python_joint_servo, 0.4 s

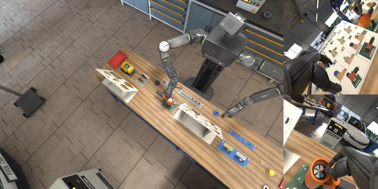R joints 92 39 -121 105 36 -51 108, 561 -132 179, 6 18 -98, 99 -16 3, 0, tips 12 32 104, 14 43 105, 6 37 54, -8 35 49, -18 35 44. L joints 48 99 -84 130 -4 -18 76, 413 346 218, 34 0 -94, -87 37 -31, 58, tips 12 -4 105, 20 -74 106, 5 -75 106, -8 -34 56, -18 -33 50. Torso joints 918. Base. Camera 996 97 1548, -20 -31 -93, -64 76 -12
right.servo_j([1.608, 0.676, -2.115, 1.826, 0.623, -0.890, 1.884])
right.gripper.move(0.000)
right.move_thumb(0.012, 0.032, 0.104)
right.move_index(0.014, 0.043, 0.105)
right.move_middle(0.006, 0.037, 0.054)
right.move_ring(-0.008, 0.035, 0.049)
right.move_little(-0.018, 0.035, 0.044)
left.servo_j([0.829, 1.728, -1.459, 2.269, -0.068, -0.318, 1.334])
left.gripper.move(0.058)
left.move_thumb(0.012, -0.004, 0.105)
left.move_index(0.020, -0.074, 0.106)
left.move_middle(0.005, -0.075, 0.106)
left.move_ring(-0.008, -0.034, 0.056)
left.move_little(-0.018, -0.033, 0.050)
torso.move(0.918)
base.move(0.000, 0.000, 0.000)

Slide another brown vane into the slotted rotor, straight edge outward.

right.servo_j([1.588, 0.673, -2.115, 1.816, 0.602, -0.885, 1.893])
right.move_thumb(0.013, 0.039, 0.102)
right.move_index(0.015, 0.036, 0.103)
right.move_ring(-0.008, 0.035, 0.048)
right.move_little(-0.018, 0.034, 0.044)
left.move_ring(-0.008, -0.034, 0.055)
